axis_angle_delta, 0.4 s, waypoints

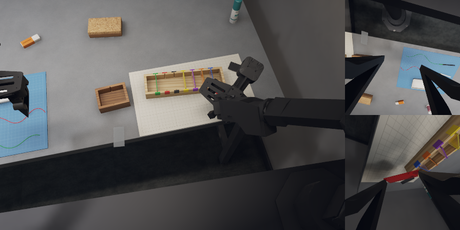R 392 -312 67, 57 -24 -78, 61 77 21, 59. L 345 199 209, -4 -3 -100, 3 100 -3, 66. Camera 25 -102 767, 43 -7 -90, -15 -99 0

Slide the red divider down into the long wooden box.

right position: 2.4 4.0 0.6; rotation: 0.63 0.45 -0.64 25.2; gripper: 5.5
left position: 0.0 0.0 0.0
